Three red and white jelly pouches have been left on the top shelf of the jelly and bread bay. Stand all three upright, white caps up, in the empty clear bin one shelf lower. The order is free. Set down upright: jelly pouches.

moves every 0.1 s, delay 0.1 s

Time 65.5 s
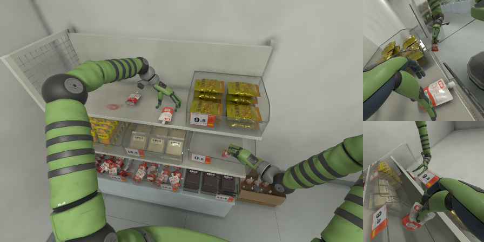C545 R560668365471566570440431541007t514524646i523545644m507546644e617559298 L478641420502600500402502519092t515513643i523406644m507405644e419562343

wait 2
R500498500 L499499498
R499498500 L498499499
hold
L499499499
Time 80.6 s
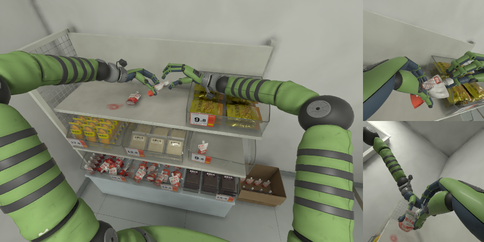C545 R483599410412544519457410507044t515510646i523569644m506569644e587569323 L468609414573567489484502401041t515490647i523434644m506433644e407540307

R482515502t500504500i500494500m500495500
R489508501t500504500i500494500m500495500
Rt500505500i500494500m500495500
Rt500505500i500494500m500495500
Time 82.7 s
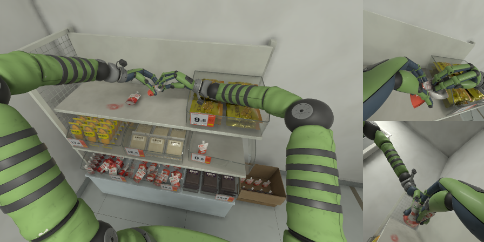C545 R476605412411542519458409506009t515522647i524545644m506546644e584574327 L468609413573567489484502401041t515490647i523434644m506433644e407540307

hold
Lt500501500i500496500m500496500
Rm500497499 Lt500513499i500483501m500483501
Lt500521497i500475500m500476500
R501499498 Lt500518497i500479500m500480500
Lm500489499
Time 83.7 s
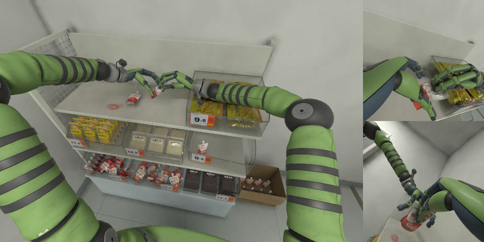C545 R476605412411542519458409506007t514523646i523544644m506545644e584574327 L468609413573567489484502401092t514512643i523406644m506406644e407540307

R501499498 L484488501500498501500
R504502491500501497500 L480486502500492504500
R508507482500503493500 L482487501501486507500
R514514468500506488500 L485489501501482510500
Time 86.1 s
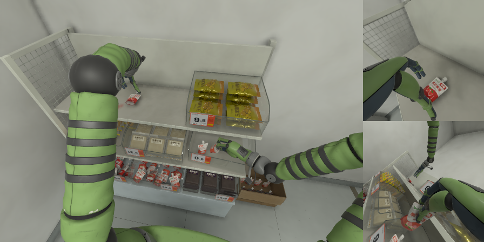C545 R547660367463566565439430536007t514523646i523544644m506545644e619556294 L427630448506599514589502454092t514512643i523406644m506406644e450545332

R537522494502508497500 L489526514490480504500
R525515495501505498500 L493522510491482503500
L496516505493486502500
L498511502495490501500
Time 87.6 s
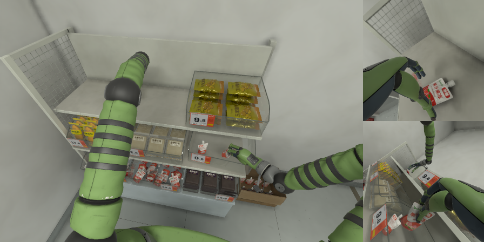C545 R560668365471566569440431540007t514523646i523544644m506545644e625562293 L423641453498600500598502482092t514512643i523406644m506406644e454570351

hold
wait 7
R499506506501503499500 L500508498500499500500t501498500i500502500m500503500
R498514514502505499500 L500516497500498500500t501495500i500504500m500505500
R497525526503508498500t501504500 L500523497i500504500
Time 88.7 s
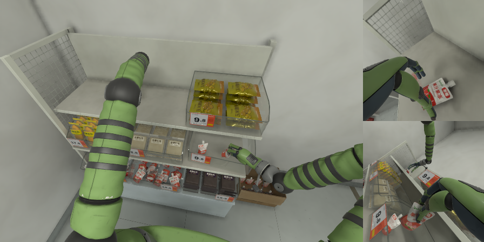C545 R560669366473566570440431541007t514523646i523544644m506545644e625563294 L423642453498600500598502482089t515511643i523407644m506407644e455570351

R496533534503510498500 L499524498500498500500t500499500i500501500m500501500
R496537538501512497500i499496499 L499522498t500496501i500503500m500502500
R495538539499513497500 L499518499t500499500i500501500m500501500
R495537538496514498500 L500511498i500501500
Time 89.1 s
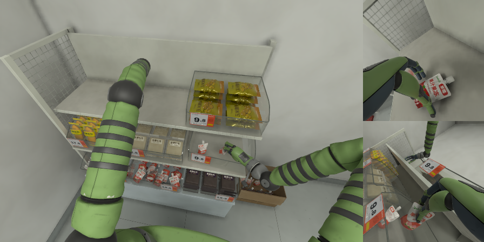C545 R560680378482565574443432546006t515523646i523544644m506545644e624574304 L423650452498600500599502484081t515507644i523410644m506411644e455573352

R493536537493515499500t500505500m500497499 Lt500501500
R493534532489516500500
R493532528486515501500
R493529523483515502500
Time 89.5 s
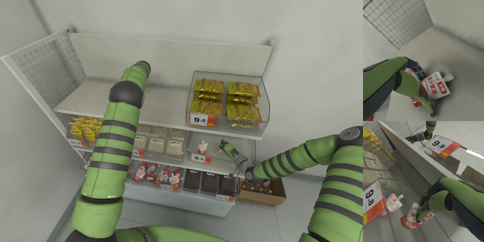C545 R559693390495571570452437561006t514523646i523543644m506545644e619585315 L423652452498600500599502484081t515507644i523411644m506411644e456573353

R493526520482514503500
R493523517481513504500
R493521516481512504500
R494519515482511504500
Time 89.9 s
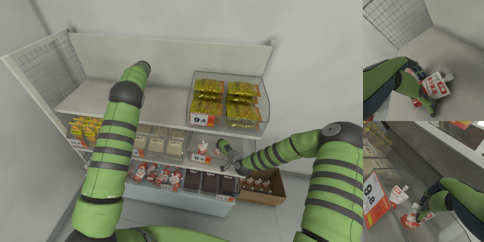C545 R557703396502584554465450580005t514524646i523543644m506545644e612587321 L423652452498600500599502484081t515507644i523411644m506411644e456573353

R494517514484510504500
R495514512486508504500
R496511510488506504500
R498509509490505503500
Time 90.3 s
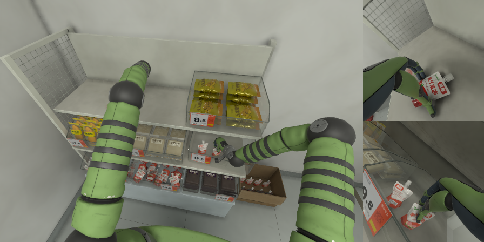C545 R556711399502593537476465590005t514524646i523543644m506545644e606589324 L423654450498600500599502485081t515507644i523411644m506411644e457575350

R498508507492504503500
R499507506493504502500
R499506504495503502500i499496498
R499503503497502501500
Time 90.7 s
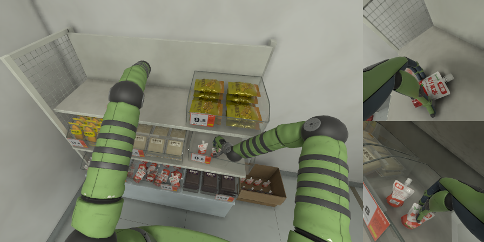C545 R555714401501596527481473595005t514524646i523543644m506545644e602589326 L423654449498600500599502485081t515507644i523411644m506411644e457575350

hold
hold
hold
hold
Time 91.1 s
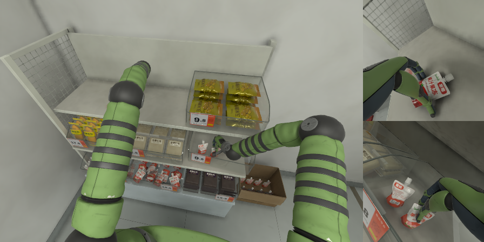C545 R555715402500597525482475595005t514524646i524543644m506544644e601589327 L423654449498600500599502485081t515507644i523411644m506411644e457575350

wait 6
Lt500501500i500501500m500501500
Rt501501501i500502500m500503500 Lt500495501i500506500m500507500
Rt501491500i501517501m500515500 Lt500490502i500512500m500512500
Rt501483499i502529501m500530501 Li500512500m500512500
Rt500482498i500523499m500523499 Lt500489502i500512500m500512500
Rt500489499i498518499m500516499 Lt500489501i500513500m500512500
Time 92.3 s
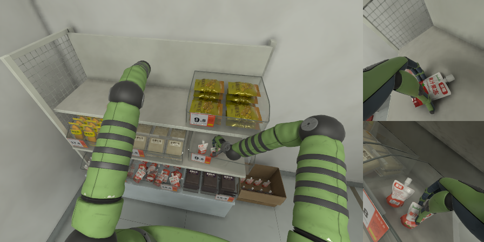C545 R555715402500597525482475595031t515515647i525560645m506561645e601589327 L423654449498600500599502485064t515500645i523421644m506422644e457575350

Rm500507499 L499499499t500489501i500506500m500505500
Ri499505500 Lt500488501i500506500m500505500
Lt500497501i500505499m500503499
Lt500496501i499508498m500505499
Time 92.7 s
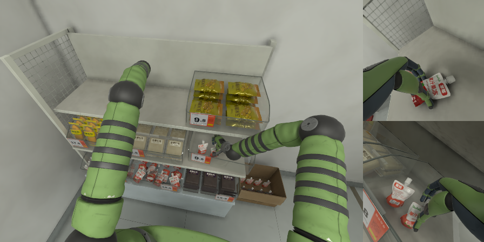C545 R555713403501597525484475595058t515504646i523578644m506577644e600587328 L423652452498600500599502484046t515491646i523429645m506430644e456573353

Lm500505499
hold
Li500504499
R498495498502499500500 L501492498501502500500
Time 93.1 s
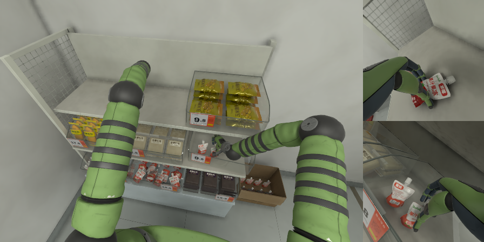C545 R555715402500597525482475595059t515504646i523578644m506578644e601589327 L423654450498600500599502485042t515492646i523434644m506434644e457575350

R496490496505497499500 L502482497501504499500
R493483494509495498500 L503473495502508496500
R491478491513492498500e514499493 L504470493503513493500
R487473488516490498500e518500491 L505471492504517491500
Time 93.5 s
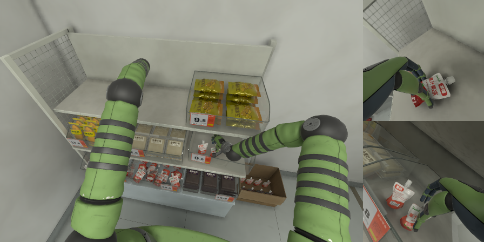C545 R551715400501595530480471594059t515504646i523578644m506578644e599590325 L421652449499600501598501481041t515491646i523435643m506434644e453573348

R484469485518488498500 L507474491504520490500
R482468482519488499500 L508476489505521490500
R480469478518487500500 L509478488505521489500
R477472472516487501500 L511479487505521489500
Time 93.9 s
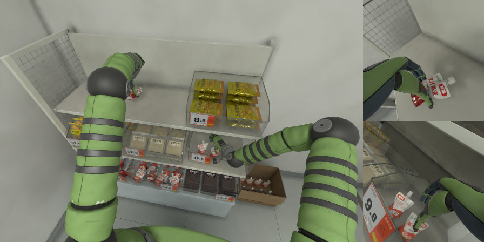C545 R549701399499588548469454583059t515504646i523578644m506578644e606585324 L426640450511599504591492460041t515491647i523435643m506434644e449556342

R474474467515488502500 L512480487505521489500
R471473464513488503500 L513481487505521489500
R468471462512488503500 L514482486505521489500
R466467464510488504500 L514483485504521489500
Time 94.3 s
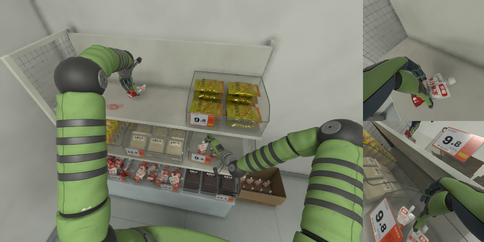C545 R540693389489578562458440568059t515504646i523578644m506578644e611587321 L431635443524597505578484439041t515491647i523435643m506434644e440548331

R464463467508488504500 L516484484504521489500
R463457475507489505500 L517485484504521489500
R463452481505489506500 L518485484505521489500
R464446490504489506500 L518486484505521489500
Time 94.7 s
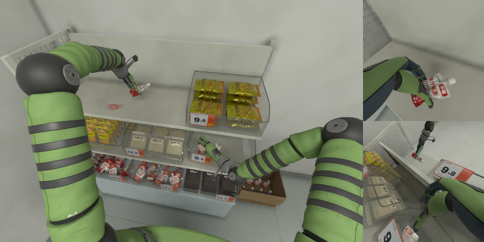C545 R528681378477571567452432555059t515504646i523578644m506578644e611583320 L437630438537593502558479421041t515491647i523435643m506434644e429543324

R465442495503488506500 L518487483505521489500
R466439501502489506500e496465481 L519488483505521489500
R467438505502489506500e496467480 L519489483505521489500
R469438510501490507500 L520490483504521489500
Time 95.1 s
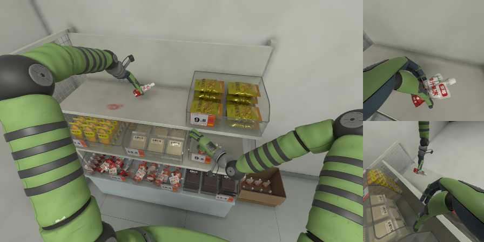C545 R515662376464566566451426546059t515504646i523578644m506578644e609571314 L444626433548588497535478409041t515491647i523435643m506434644e418542319

R471439513501490507500 L520491483504521489500
R473440516501491506500 L520491483504521489500
R475442518501491506500 L520492483505521489500
R476443521500492506500 L520493483505521488500
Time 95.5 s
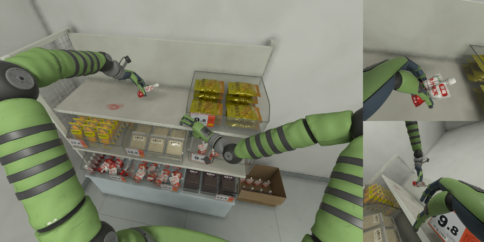C545 R504642380452562562451422540059t515504646i523578644m506578644e607561308 L451623427556582488509480402041t515491647i523435643m506434644e410545318

R477442524500492506500 L520493484504521488500
R477442527500492506500 L520494485504521489500
R478441530500492506500 L519495485504521489500
R479444531500492507500 L519496485505521489500
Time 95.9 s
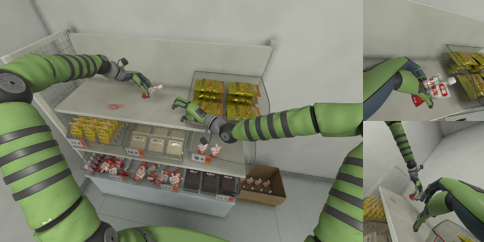C545 R496623388442559556453419535059t515504646i523578644m506578644e606557305 L458620422562575478483485403041t515491647i523435643m506434644e404549319

R481447530500493507500 L519497486505521489500
R484456525500494506500 L517497487505520489500e487525516
R488465519500495504500 L515497488504519490500e489525517
R493477512 L512498490503515492500
